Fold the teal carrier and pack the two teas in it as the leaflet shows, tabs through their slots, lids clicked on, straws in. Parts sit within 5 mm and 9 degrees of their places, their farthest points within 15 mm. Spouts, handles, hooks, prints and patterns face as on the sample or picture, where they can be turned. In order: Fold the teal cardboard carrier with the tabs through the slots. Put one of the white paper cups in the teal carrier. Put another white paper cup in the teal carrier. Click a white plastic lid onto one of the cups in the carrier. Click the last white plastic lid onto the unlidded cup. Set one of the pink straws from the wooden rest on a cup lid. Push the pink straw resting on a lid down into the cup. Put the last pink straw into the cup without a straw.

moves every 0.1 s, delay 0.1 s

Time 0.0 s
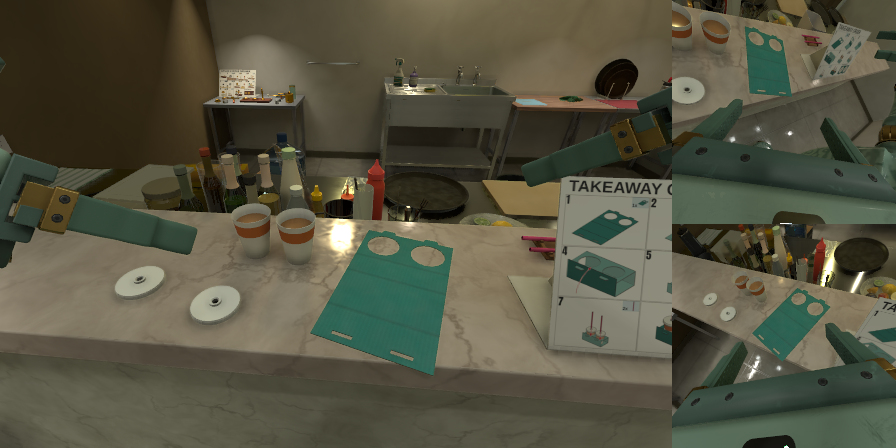C533 R555526326463564567587498550110e631534273 L461537310566562543572466439110e378552261 E486533

hold
B501499495
B504497484
R501500500 L501500500 B508494468
B512491453
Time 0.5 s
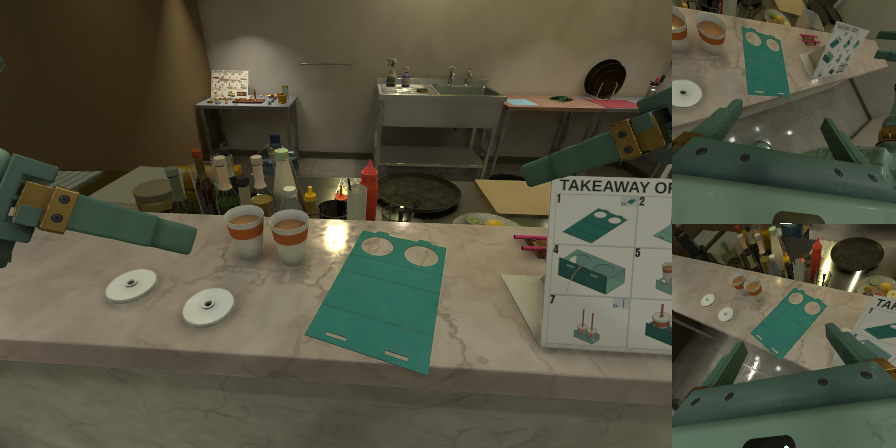C532 R555526326463564567587498550110e631534275 L461537310566561543572466439110e378552260 E486533

B515488442
B517486435
B518486430
B517486432
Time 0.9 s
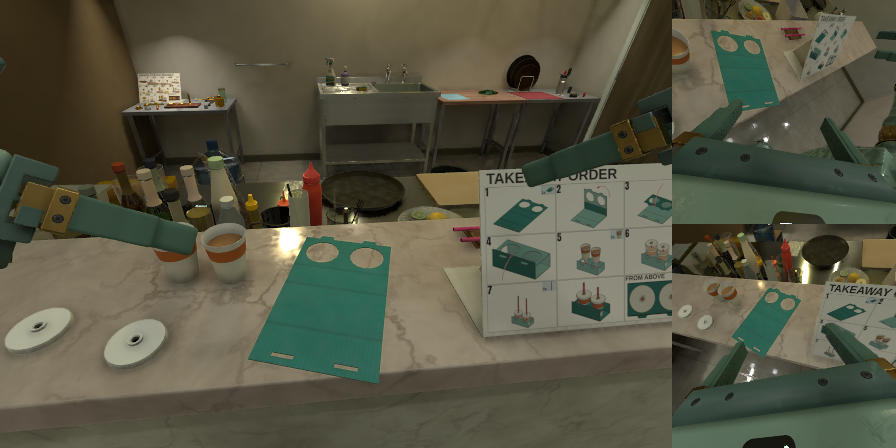C533 R555526326463564567587498550110e630534275 L461537310566562543572466439110e377552257 E486533

B516487437
B514489446
B510492458
B506495473
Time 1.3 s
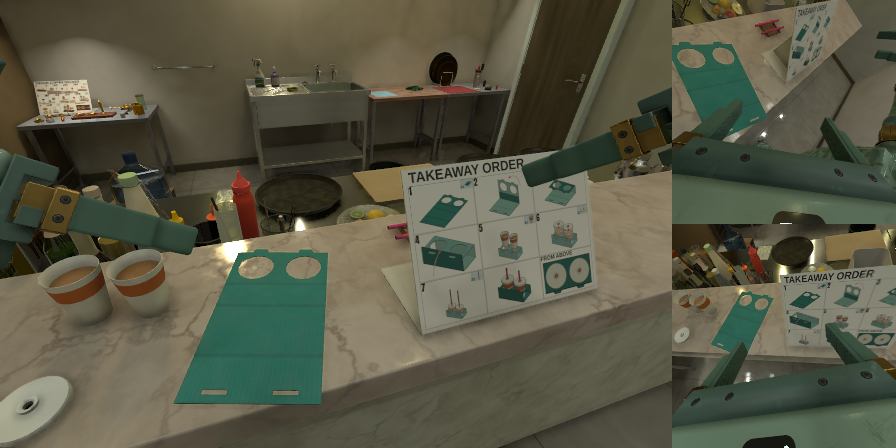C533 R555526326463564567587498550110e630534274 L461537310566562543572466439110e377552258 E486533

B503498488
B504499490
B507499478
B512497462
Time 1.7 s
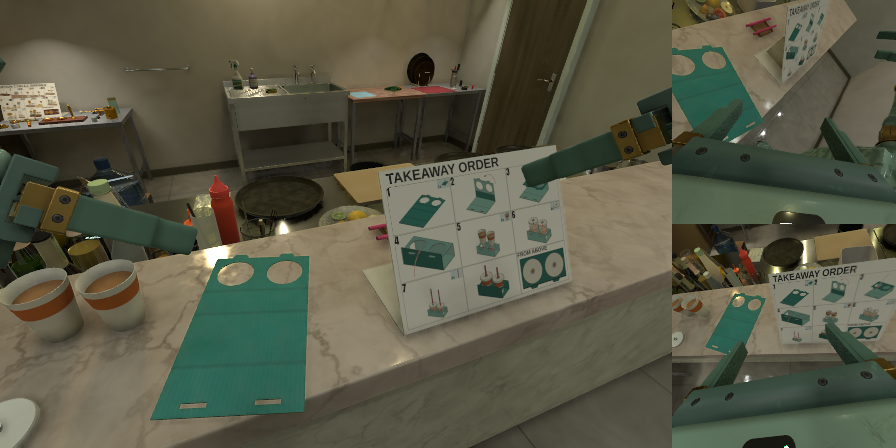C532 R555526326463564567587498550110e631534274 L461537310566561543572466439110e378552260 E486533

B516496448
B519495439
B521495432
B521495430
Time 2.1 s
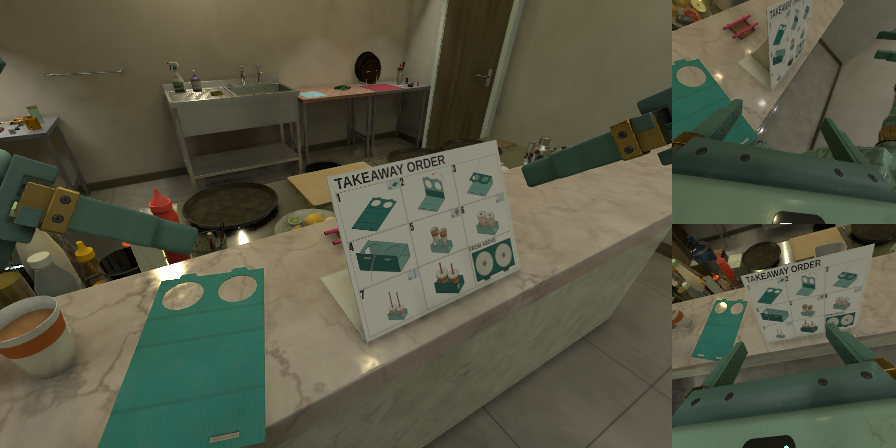C533 R555526326463564567587498550110e630534275 L461537310566562543572466439110e377552257 E486533

B520495432
B519495439
B516496449
B511497463
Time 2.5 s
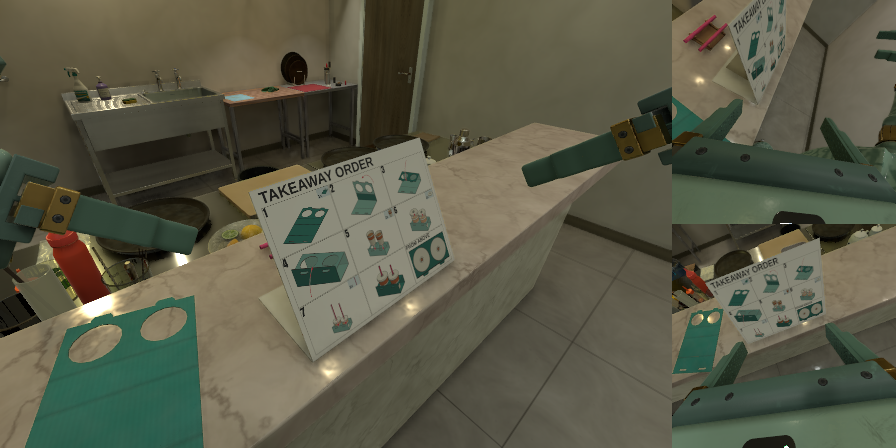C533 R555526326463564567587498550110e630534274 L461537310566562543572466439110e377552258 E486533

B507499478
hold
hold
hold
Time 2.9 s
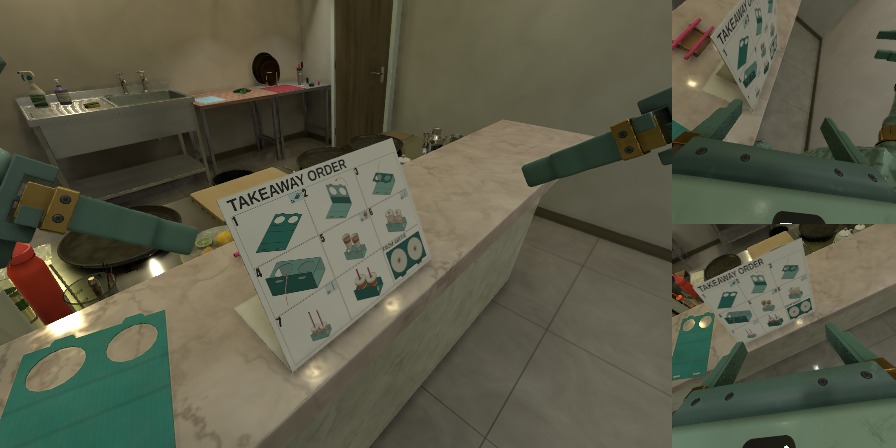C533 R555526326463564567587498550110e631534273 L461537310566562543572466439110e378552261 E486533

hold
hold
hold
hold
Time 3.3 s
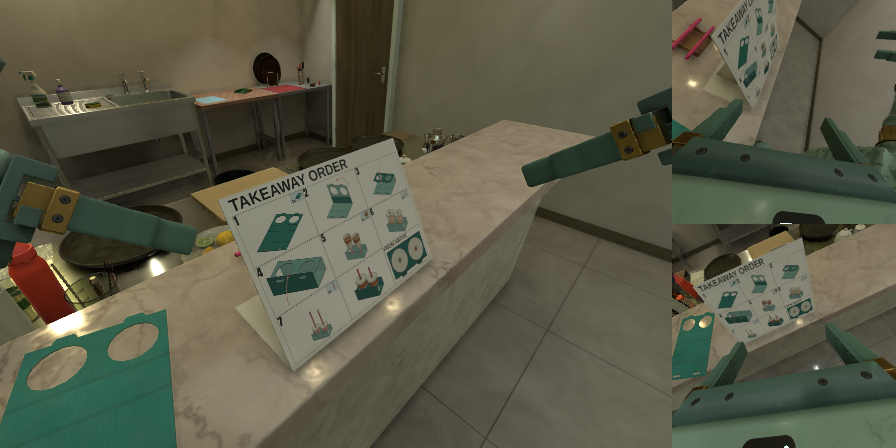C533 R555526326463564567587498550110e631534273 L461537310566562543572466439110e378552261 E486533

E501500
E514506
E541518
E574532
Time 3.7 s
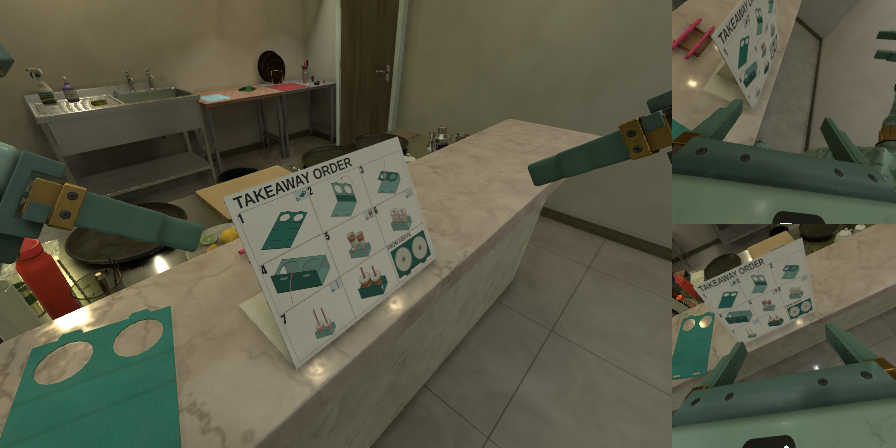C533 R558526324465564568588498547110e632534269 L464537311567562541570466437110e379552265 E487533

E601543
E614548
E607546
E581535
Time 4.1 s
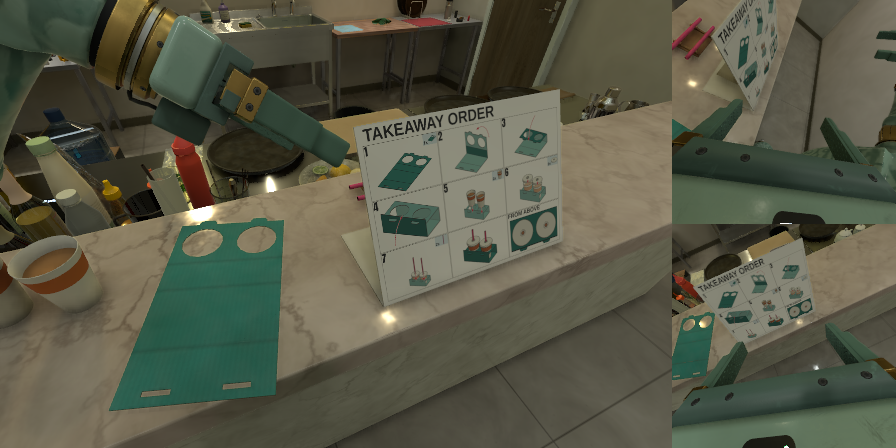C543 R591523295496564577600498507110e637531214 L499534321578562511538466414110e403548313 E511544

hold
hold
hold
hold
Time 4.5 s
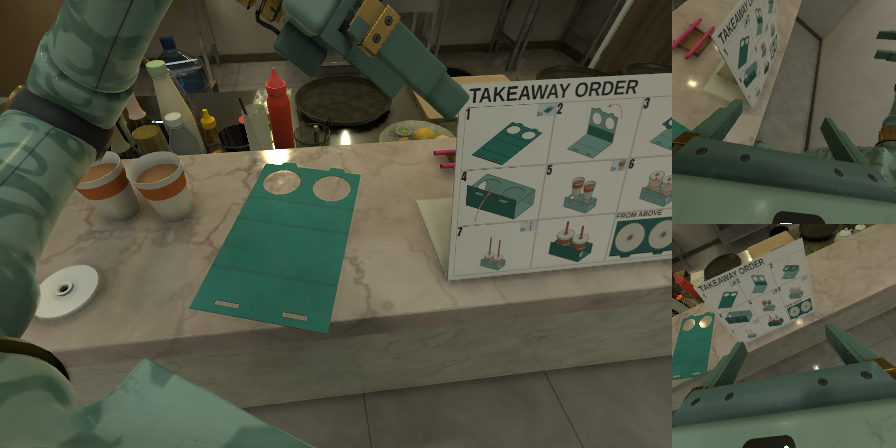C549 R602521275512564576599498486110e630529186 L518532320579562494519466408110e423547333 E524549

hold
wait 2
R497507513499496501500 L499512507504500503460
R494515528497490502500 L497526516507500506460
R490521539496486502500 L496537525510501508460
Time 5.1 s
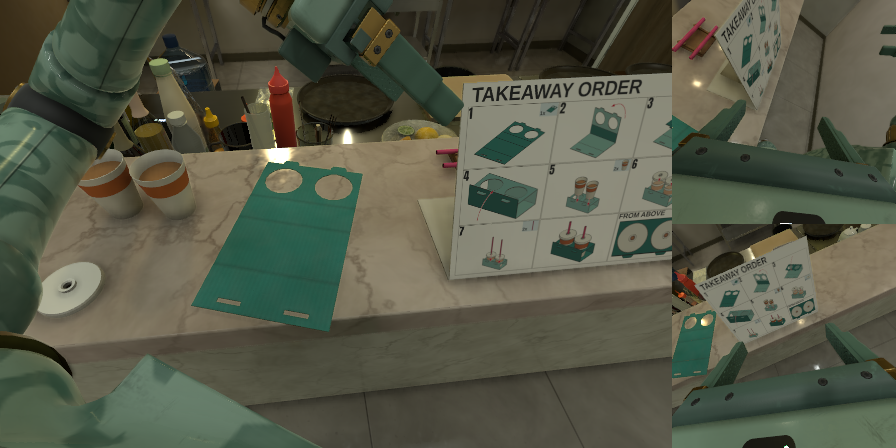C549 R601523279509565575599499490110e630529188 L518536322577564496520470407086e422547334 E524549

R485525543496483501500 L495542530512501509471
R480528541497481500500 L493544532512502509500
R476528537497481499500 L492542533511502508500
R472528533498481498500 L492540535511502507500
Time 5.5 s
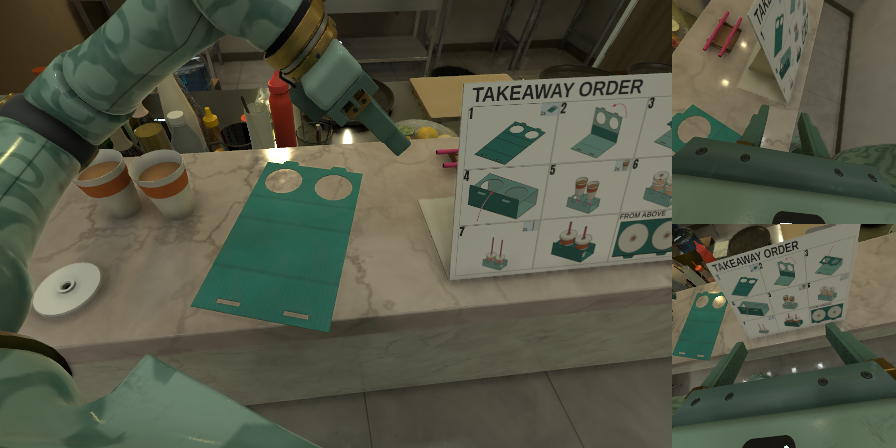C549 R594534296489570571599500516110e633530200 L516554335568573505519488403042e417549331 E524549

R470528530499481497500 L492540536510503506500
R468528526500481496500 L492538537509504504500
R465528523501481495500 L491536538508505503500
R462527519502481495500 L490534539507505502500
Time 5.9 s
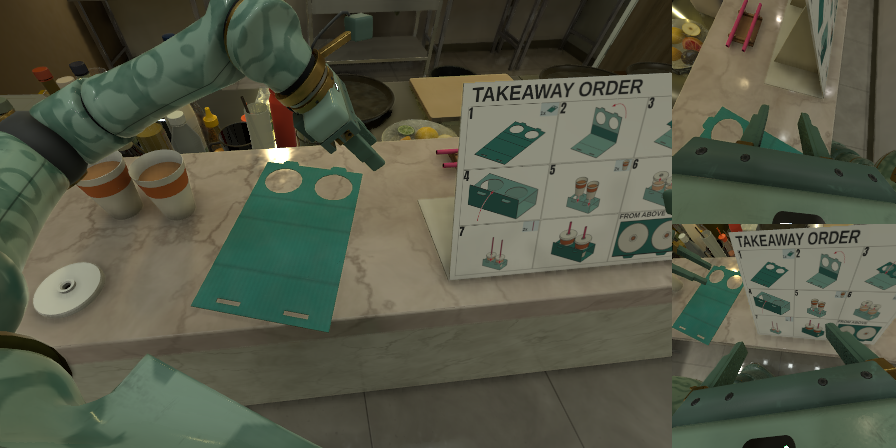C549 R581546308473572564590496543110e633533215 L512571351563577512514503401042e413553328 E524549

R461527515503481495500e495508529 L490532539505506501500
R459526512503482495500 L490530540503507500500
R457526509504482495500 L490528541502508499500
R456527506505482496500 L489526542500510497500
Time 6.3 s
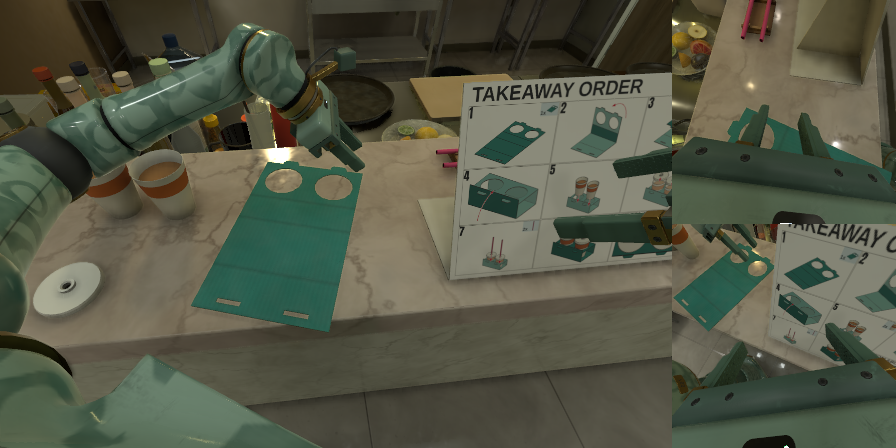C549 R563558315462572558575487565110e631537229 L508585368563577510504510401042e413558327 E524549

R455526503506482496500 L489525541497511496500
R454526500506482496500 L489524539495511496500
R452526497507482496500 L489522535494510496500
R451526495508482497500 L492519523495508497500
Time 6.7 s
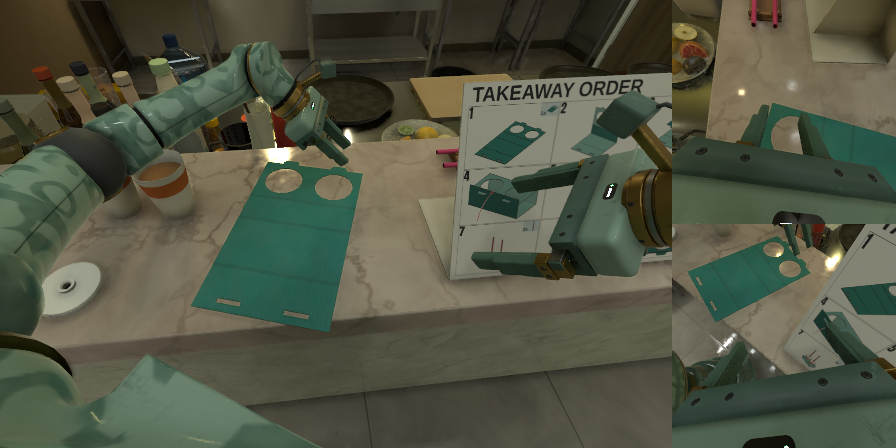C549 R544570316451570552553477581110e627544241 L503596386568574495488504401042e421560330 E524549

R451526492508483498500 L496516511497505498500
R451526489508483499500 L499508504
R451526487508484499500 L500502501499500500500
R453527485508485500500
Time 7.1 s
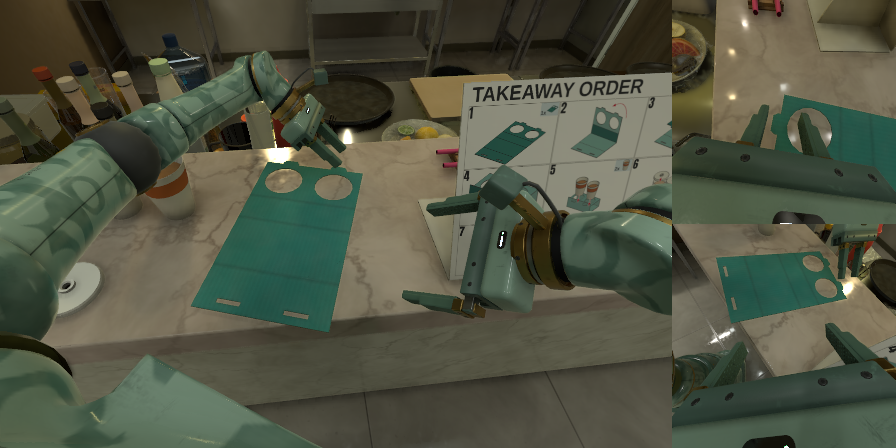C549 R522581312440565546531465589110e620553251 L501602391569571487481500402042e432559333 E524549

R458526485507487500500
R471523488505491500500
R483519492503494501500
R492511496
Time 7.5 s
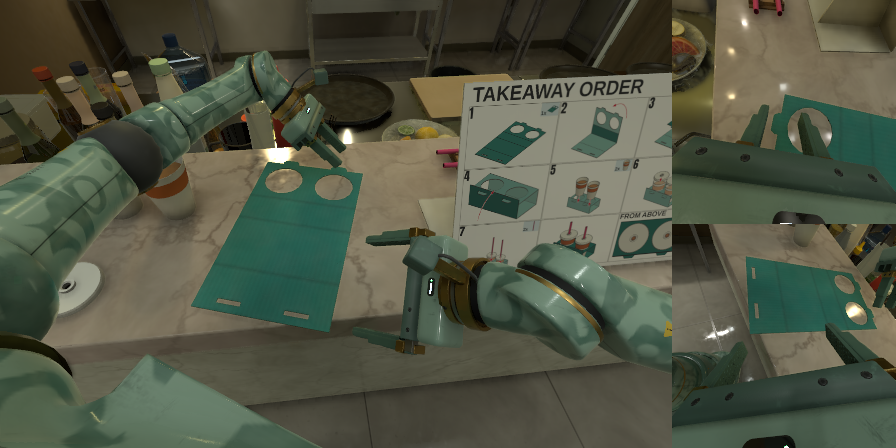C549 R507591306433561542516457589110e612563257 L501602391569571487482500402042e433559333 E524549

hold
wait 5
L500499499
R500499499
hold
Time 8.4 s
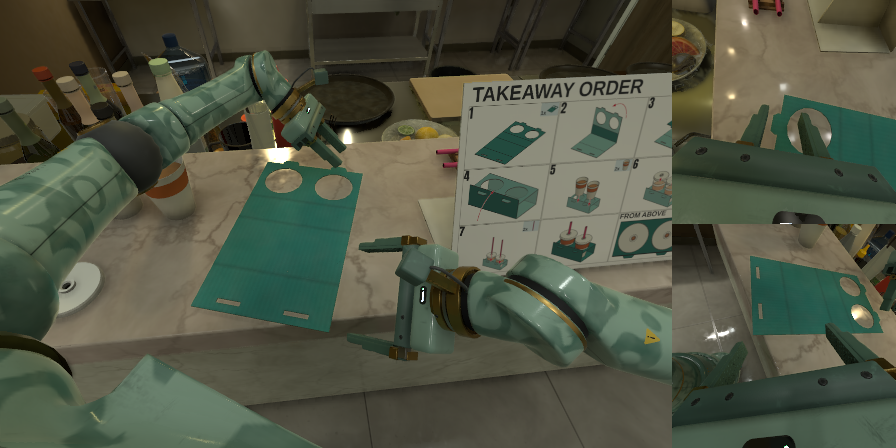C549 R505593306432560541515457589110e611565257 L501602390569571487482500402042e432559333 E524549

hold
L501508500
L502515500
L502515500
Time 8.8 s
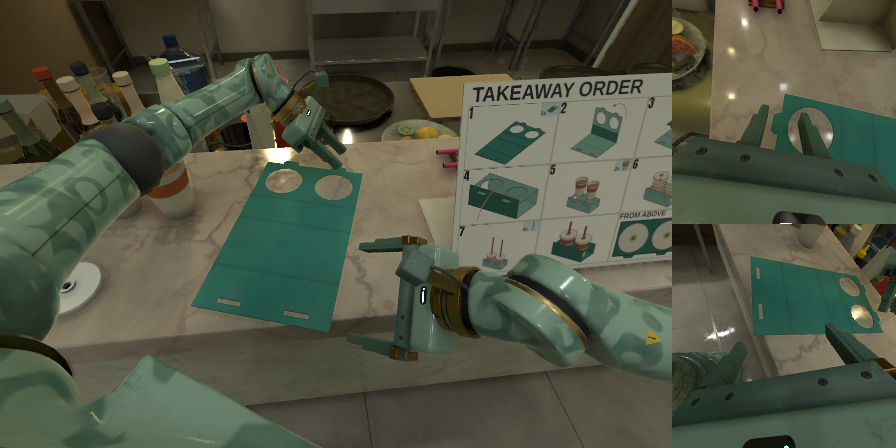C549 R505593306432560541515457589110e611565257 L502604391569571487482500402042e433559333 E524549

L501511500
R500500499 L500508499
L500506499
L500504500
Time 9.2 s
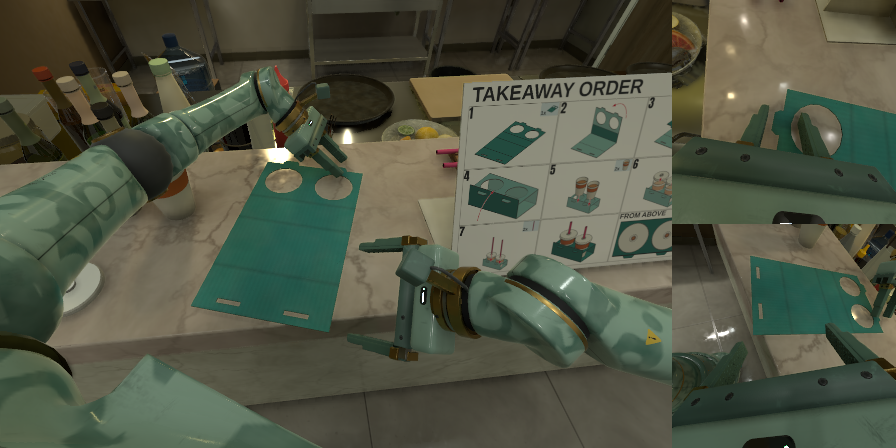C549 R505593306432560541515457589110e611565257 L502609391569571487482500402042e435561332 E524549

hold
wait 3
L500500500
L500501500
L500502499
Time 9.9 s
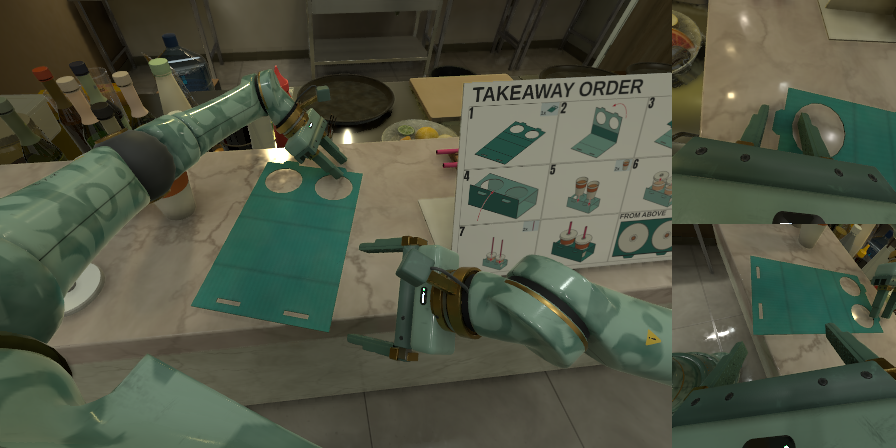C549 R505593306432560541515457589110e611565257 L502610391569571487482500402042e436562332 E524549

L500503499
L500500500
hold
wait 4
L500501499501500500481
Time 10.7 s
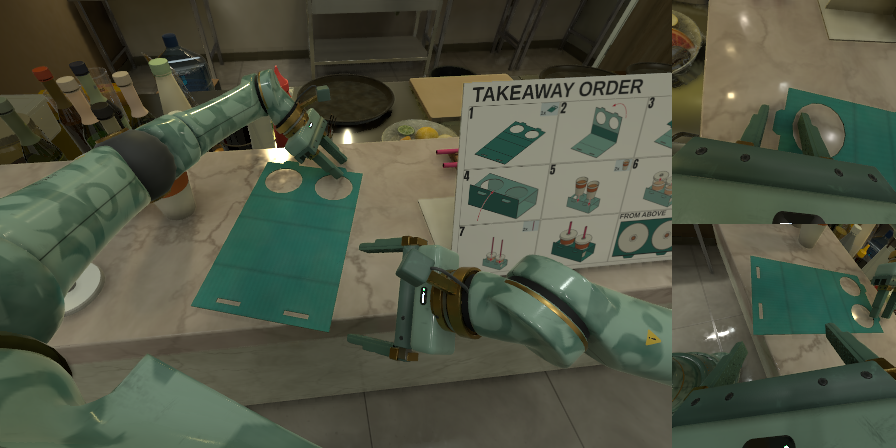C549 R505593306432560541515457589110e611565257 L502610391569571487482500402042e436562332 E524549

L500502499501500501500
hold
L501502500
hold
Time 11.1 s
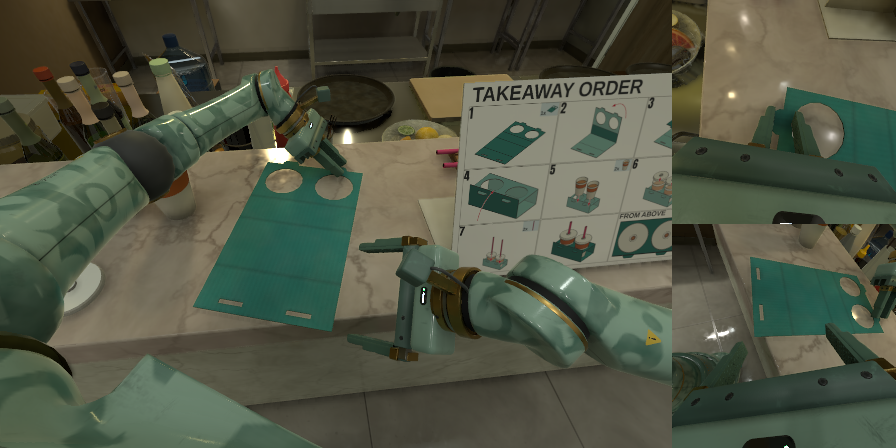C549 R505593306432560541515456589110e611565257 L502610391569572487482500402025e435562332 E524549

hold
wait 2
R500505500 L503500498
R501511500 L506498496
R501512500 L513498490500501500500
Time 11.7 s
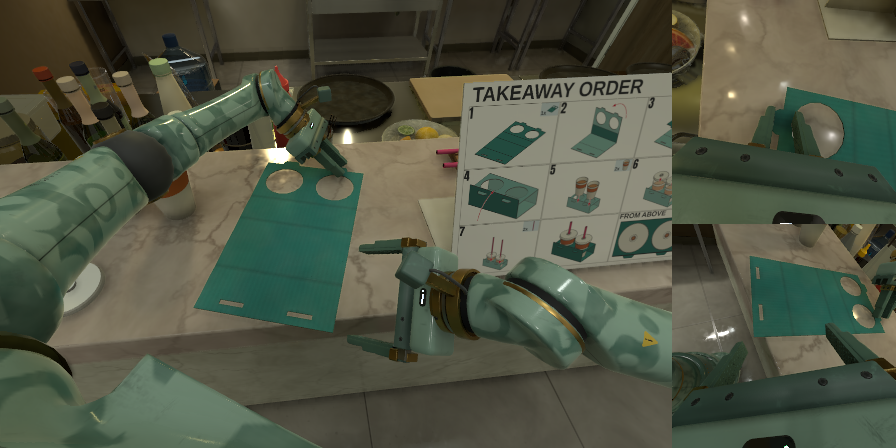C549 R505595306432560541515457589110e611566257 L503610390568572487482500402025e435562332 E524549

R501509500 L519498484500502500500
R501505500 L523499482
L522499482500501499500
R500500500 L520499484500502499500
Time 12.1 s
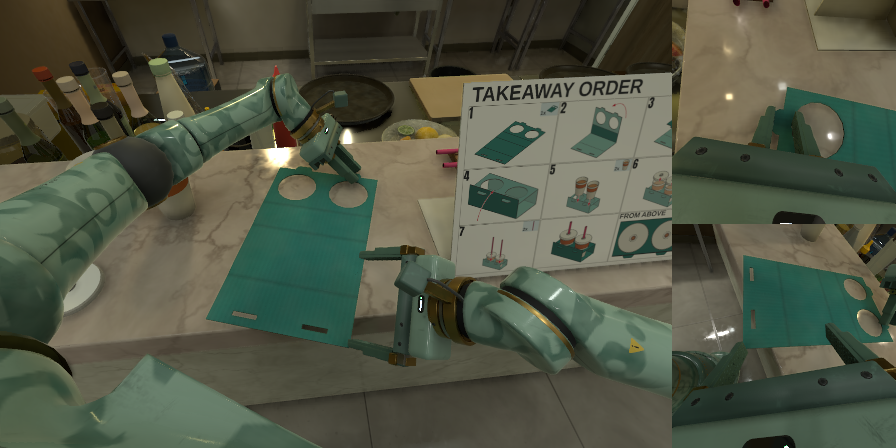C549 R506598306431560541515457589110e611568256 L511610384568572486480500402025e434564331 E524549

L515499487
L508500492
L502500497
hold
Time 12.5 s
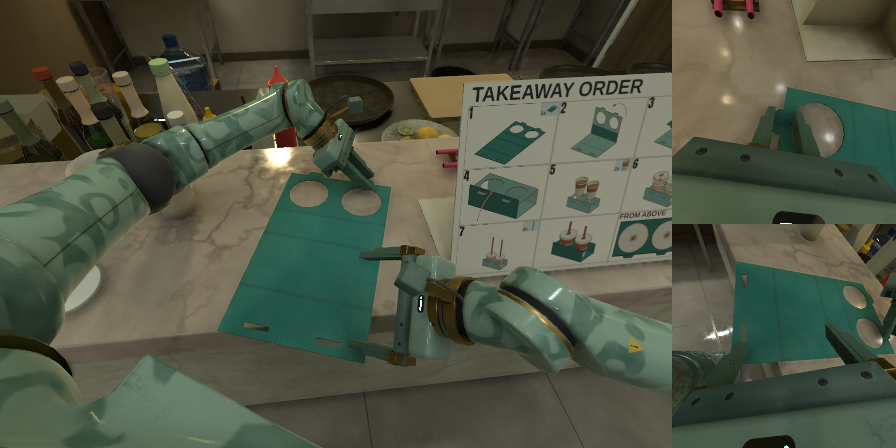C549 R506598306432560541515457589110e611568256 L516610379568572485478500402025e435565331 E524549

L500499500
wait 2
R499507498500499500500 L500500500500500500506
R499514497 L500501500
R499516496500499500500
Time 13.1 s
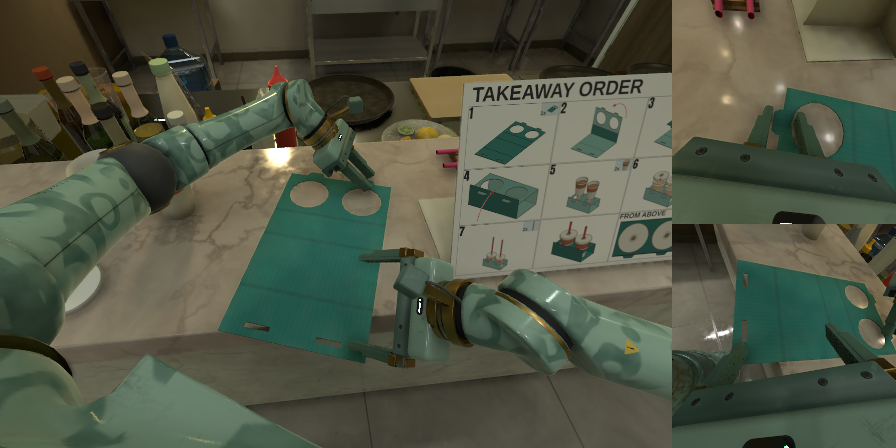C549 R506600306431560540514457589110e611569255 L516610380568572485478500402031e435565331 E524549

R499513496
R499508497
hold
hold
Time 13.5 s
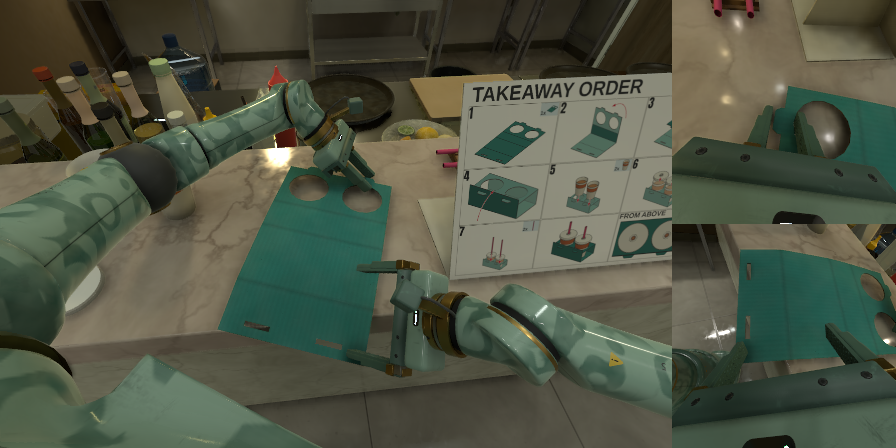C549 R505605305431560540514457589110e610572254 L516610379568572485478500402031e435566331 E524549

hold
L500499500500500500492
hold
hold
hold
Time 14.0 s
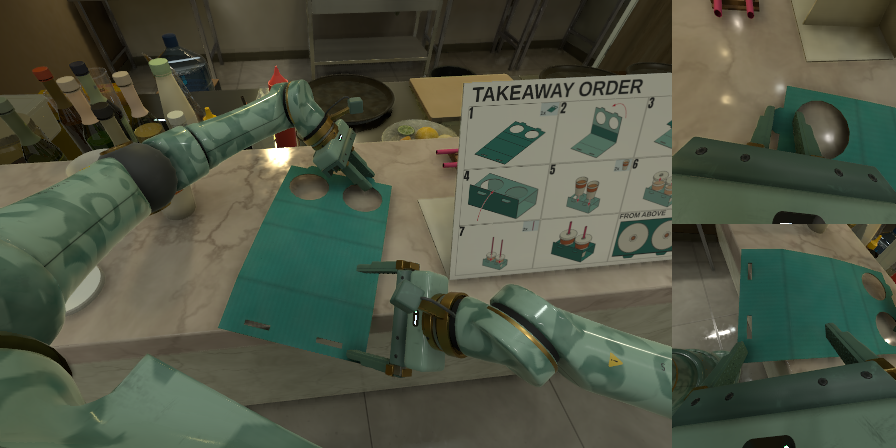C549 R505605305431560540514457589110e610572254 L517610379568572485478500402027e435566331 E524549

R500500500
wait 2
R513501497
R527502495
R533506496
R530510499
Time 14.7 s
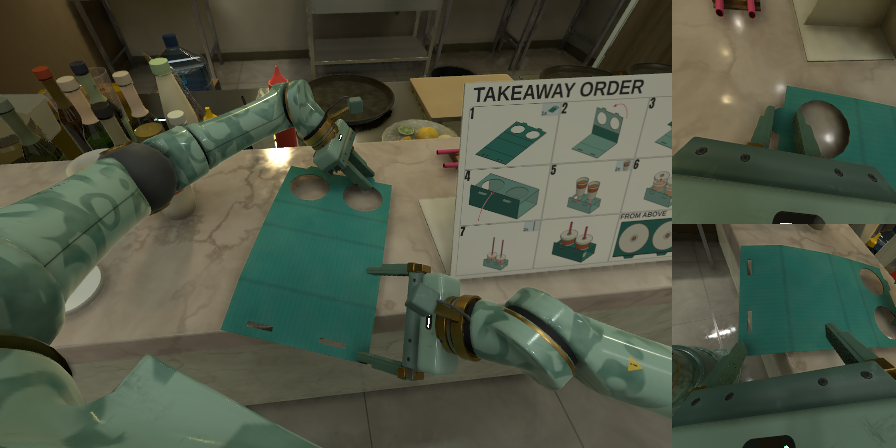C549 R511605304431560540514457589110e614570249 L517610380568571485479500402027e435566331 E524549

R513513505
R493514510
R477511511e482511519
R469507510
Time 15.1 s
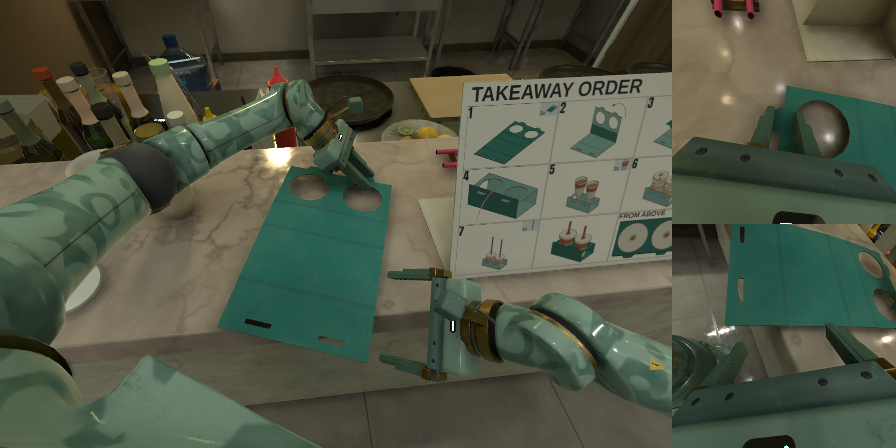C549 R516611306431560540514457589110e616570246 L516610380568572485478500402027e435566331 E524549

R472504507
R480504504498500500500
R489505501495500501500
R496505500491500502500
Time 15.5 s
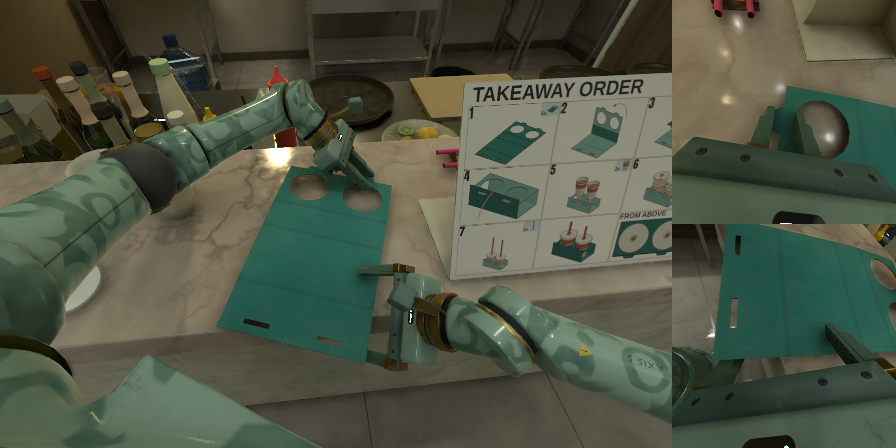C549 R505613309431561539514458590110e608575254 L516610380568572485478500403027e435566331 E524549

R499501500486500503500
R500498501482501504500
R501497503480501504500
R501497505480501503500
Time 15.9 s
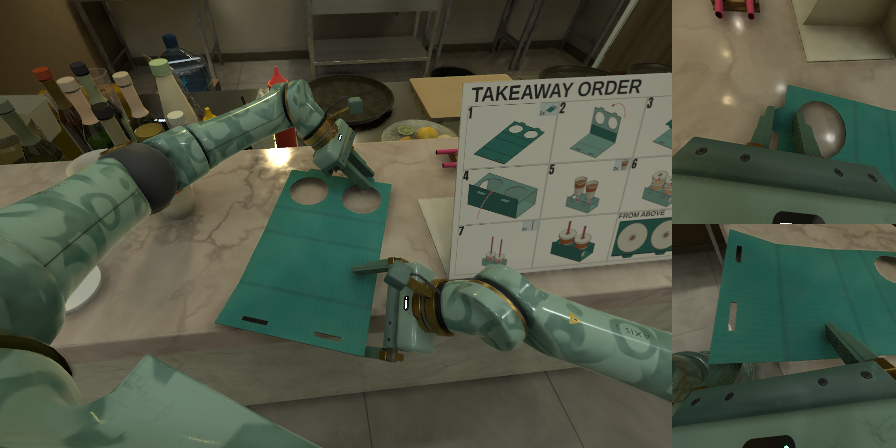C549 R504612310428563529515473595110e606571258 L516610380568572485478501402027e435566331 E524549

R502497508480501503500
R502497511480501503500
R503500514486501502500
R503504514
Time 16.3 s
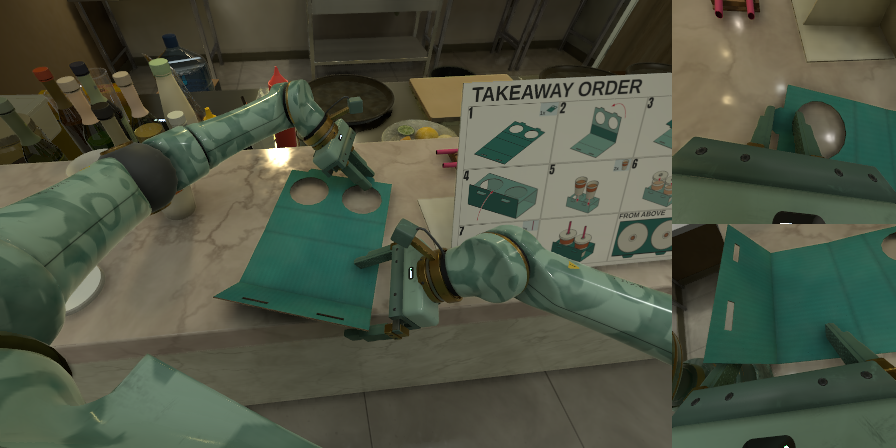C549 R505609313425565513515498599110e604567263 L516610380568572485478501402027e435566331 E524549

R502505508
hold
R500506500
hold
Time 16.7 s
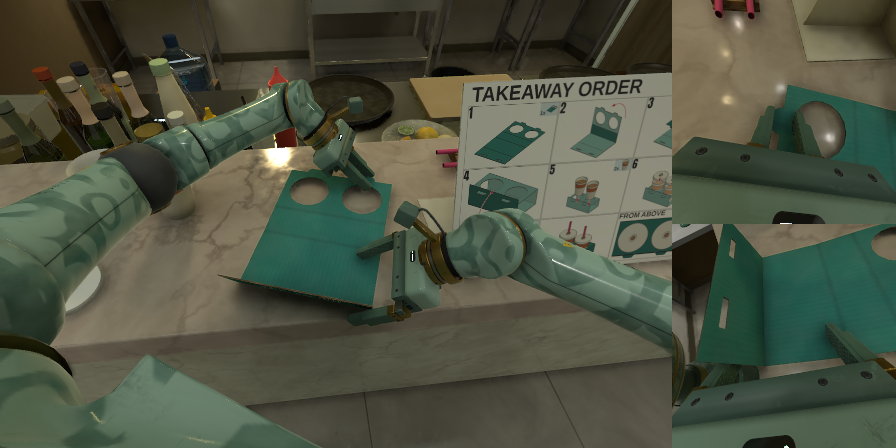C549 R505608317424564511515501599110e603567265 L516610380568572485478501402027e435566331 E524549

hold
L499492499505500499500
L499484498510500498500
L499477496514500496500
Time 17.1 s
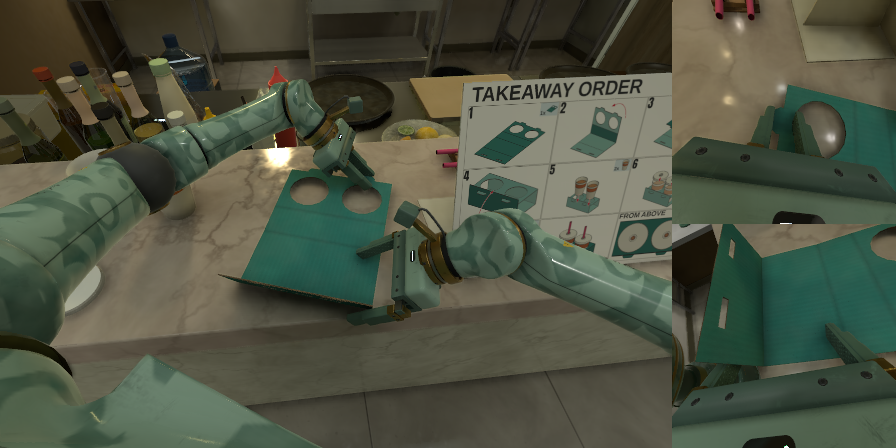C549 R505608317424564511515501599110e603567264 L516609380569572488478504403027e433566331 E524549

L498473494517500496500
L498471492518501495500
L498471490518501495500
L497472488517500495500
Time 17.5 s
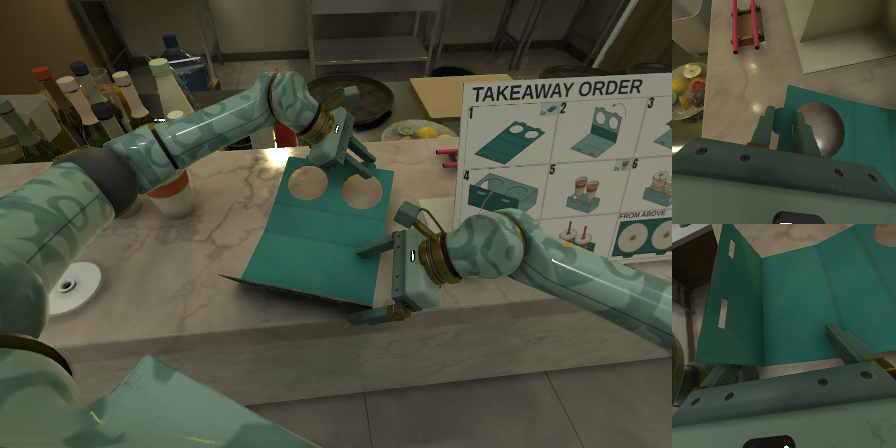C549 R505608318424564511515501599110e603567265 L516598378572569506479530407027e422565328 E524549

L497473486517500495500
L496475485518501495500
L496476483518501495500
L496478482518501495500
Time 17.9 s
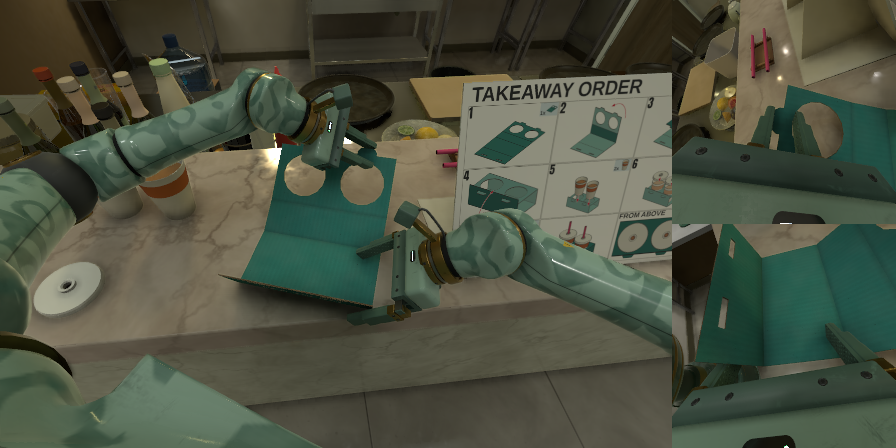C549 R505608318424564511515501599110e603567265 L515587372576560524482556419026e411564324 E524549

L495480481517501495500
L495482480517501496500
L495484480516500496500
L496488484513500497500
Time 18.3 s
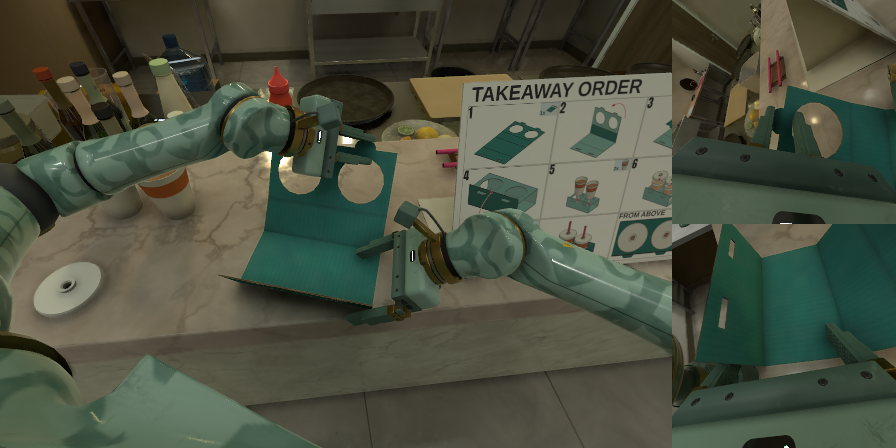C549 R505608318424564511515501599110e603567265 L513578364580546539486577438026e402564318 E524549

L498492488509501498500
L499496494504501498500
hold
hold
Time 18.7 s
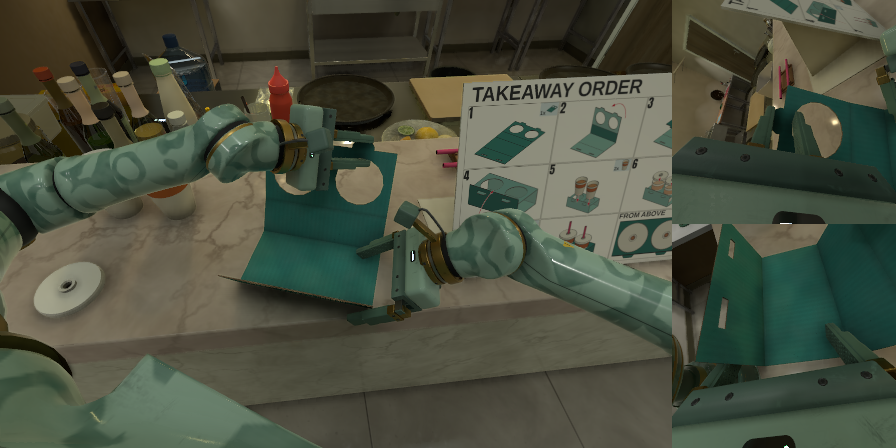C549 R506608318424564511515500599110e603567265 L512574358581537545488586451026e398566315 E524549

R500508499 L500499501500500500510
R500511499495500500500
hold
R500511499494501499500 L501501503499500500500
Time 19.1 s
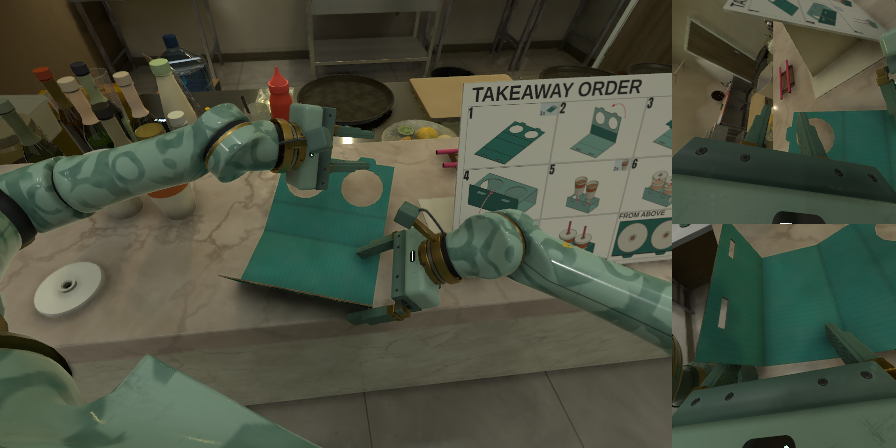C549 R505609318424563512515500599110e603568265 L512574358581537545488586451036e398566315 E524549

L502499514496500500500
L503497526492499501500
L501501531487498502500
L499506531484498502500
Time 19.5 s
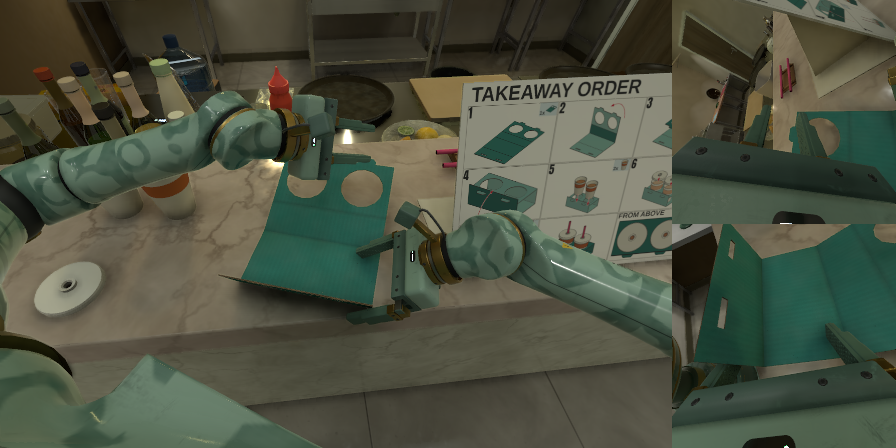C549 R505609318423563512515500599110e603568265 L512573364581540543488583446036e401564318 E524549

L498508529482497502500
L498510526482497502500
L497511523482497502500
L496513522482497502500
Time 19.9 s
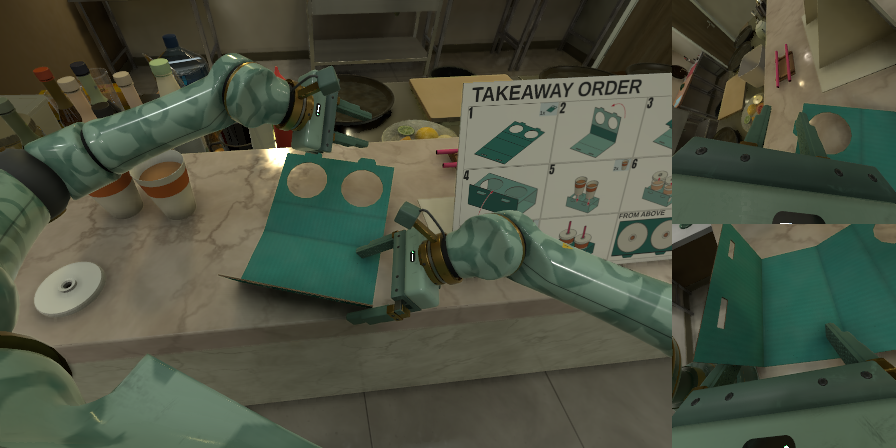C549 R505609318423563512516500599110e603568265 L512576375578552534489566426036e407561323 E524549

L497514522482497502500
L497514521482498503500
L496515519482498503500
L496517519483497502500
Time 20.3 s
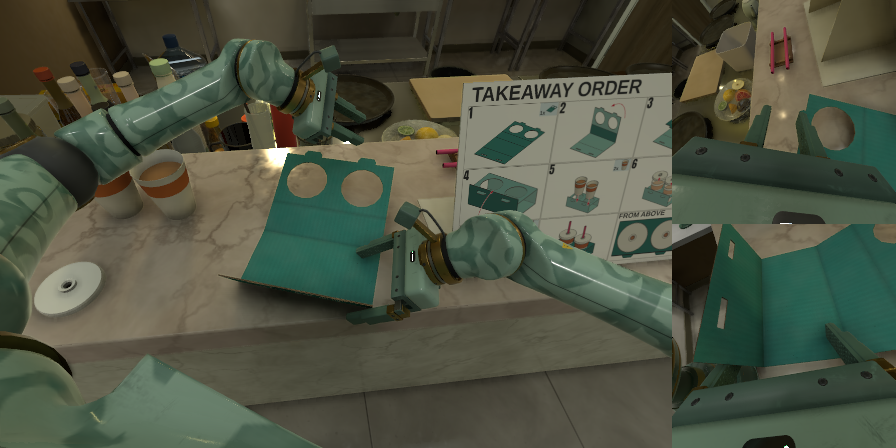C549 R505609318423563512516500599110e603568265 L510582384576562521490543410036e415560328 E524549

L496520519483497502500
L496522517482497503500
L495527515483497503500
L495531513485497502500
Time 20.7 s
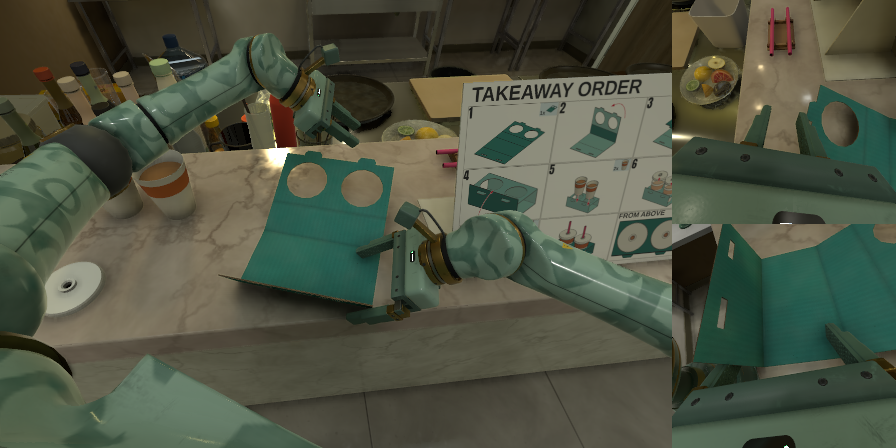C549 R505609318423563512516500599110e603568265 L509590392573568506493517402036e425559332 E524549

L496529508490498502500
L498523504495499501500
L499514502
hold
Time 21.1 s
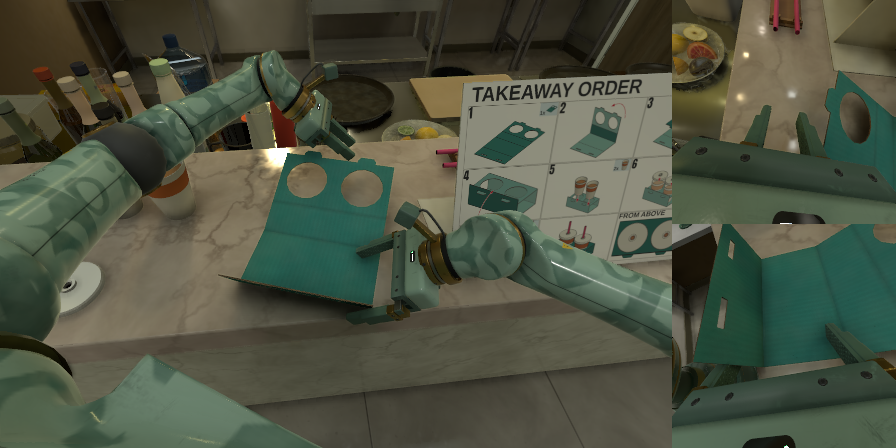C549 R505609318423563512516500599110e603568264 L507601395572569497495501400036e434560333 E524549

hold
L500501501
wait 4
L500501502
hold
